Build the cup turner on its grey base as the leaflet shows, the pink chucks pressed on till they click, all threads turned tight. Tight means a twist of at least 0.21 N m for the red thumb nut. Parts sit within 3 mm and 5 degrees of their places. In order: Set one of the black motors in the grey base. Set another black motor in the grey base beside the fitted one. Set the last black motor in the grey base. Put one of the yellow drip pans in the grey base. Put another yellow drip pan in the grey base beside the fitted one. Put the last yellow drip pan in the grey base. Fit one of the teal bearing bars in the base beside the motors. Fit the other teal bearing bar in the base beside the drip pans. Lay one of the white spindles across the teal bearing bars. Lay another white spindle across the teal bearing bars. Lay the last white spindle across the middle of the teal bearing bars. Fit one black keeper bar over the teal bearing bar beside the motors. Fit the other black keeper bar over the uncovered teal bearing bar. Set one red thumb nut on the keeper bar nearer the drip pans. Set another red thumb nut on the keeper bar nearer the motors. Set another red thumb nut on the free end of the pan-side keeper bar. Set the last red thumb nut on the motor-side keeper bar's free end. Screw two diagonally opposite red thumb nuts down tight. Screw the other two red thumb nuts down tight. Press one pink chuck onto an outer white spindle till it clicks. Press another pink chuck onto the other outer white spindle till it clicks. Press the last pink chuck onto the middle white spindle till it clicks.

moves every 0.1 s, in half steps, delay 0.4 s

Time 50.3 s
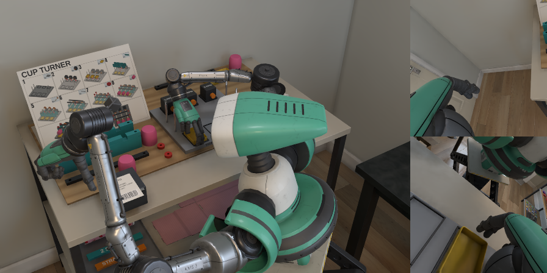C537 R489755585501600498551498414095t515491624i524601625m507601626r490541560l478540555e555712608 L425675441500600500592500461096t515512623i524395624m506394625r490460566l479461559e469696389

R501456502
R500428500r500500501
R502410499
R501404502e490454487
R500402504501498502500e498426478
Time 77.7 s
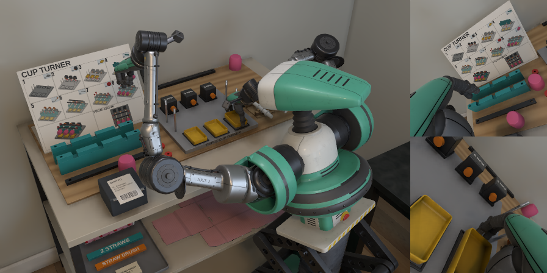C537 R531754611510598515450492586075t514503624i524594626m506594625r490543556l478542551e609694629 L454675533500600500567500426096t515512623i524395624m506394625r490460566l479461559e473696468

R496510500499500487500
R496508500499500491500
R498504501500500496500
hold
hold
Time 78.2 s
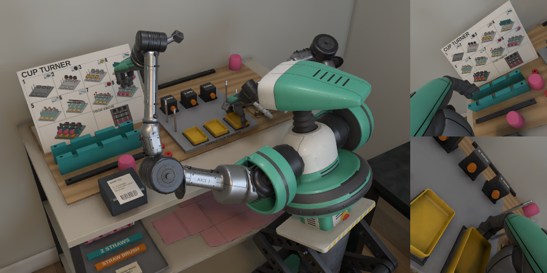C537 R531755610516598514449496586075t515504624i524594626m506594626r490543556l478542551e607694629 L453675533500600500567500426096t515512623i524395624m506394625r490460566l479461559e473696468

Rt501509501i499495501m501495500 L484524512501502502500t500497501i500506501m500503500
Rt500503500i500498500m500498500 L464552526504504502500t500492501i500511501m500508500
Rt500499500i500501500m500501500 L445582537505508504500t500488501i500514500m500512500
R500496500t500499500 L435594544508510505500t500489500i500512500m500512500
R500474500t500499500i500502500m500502500 L432600546509510507500t500489500i500512500m500512500
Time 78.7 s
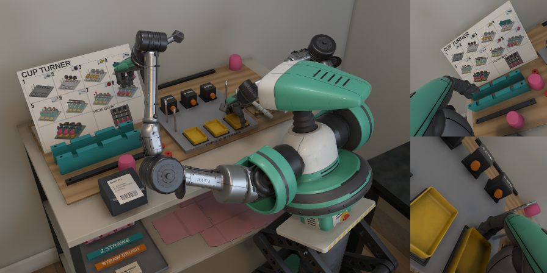C537 R531755610518597514449497586076t515503624i524594626m507594626r490543556l478542551e606694629 L452678535499600501567501426096t515511624i524399625m506396625r490460566l479461559e473697468

R500444500t500498500i500503500m500503500 L430602547509508507500t500488500i500513500m500512500
R500422500t500493500i500506500m500506500r500499501l500499501 L432602546509510507500t500486500i500511500m500512500
R502410499t500491500i500507500m500507500r501497503l500500503 L431604548509510507500t500488500i500505500m500511500
R501406502i500503500m500503500r500498506l500499503 L430602547509510507500t500497500i500502500m500505500
R503408510500498500500l501498506e522470487 L430604547509510507500t500497500i500501500m500503500e498524497
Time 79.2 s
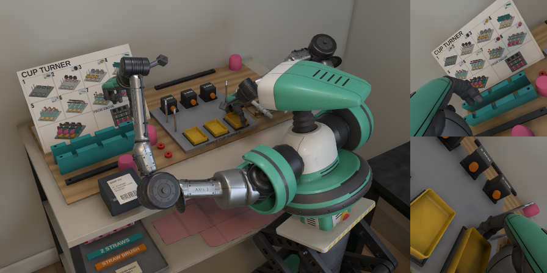C537 R531751610518597514449497586081t515501624i524597626m507597626r490543556l478542551e607693628 L437699545496600506561508421063t515493624i524418625m506414625r490460566l479461559e470710462

R513418534497490502500i500499500r500500503l501499503 L430602547509510507500t500497500i500503500m500502500
R525432562493482504500r500500502l500500503 L433598547509508507500t501483497i499509499m500509498r500500498l500500498
R534456592491476508500r500500502l500500502 L445584540508506505500t500498500i500501500m500501500r500500499l500501500
R539476607489472509500r500500502 L458564532508506505500t500504500i500497500l500500501
R543488614487470510500r500500502l501500501 L475534517t499508501r500500501l500500501
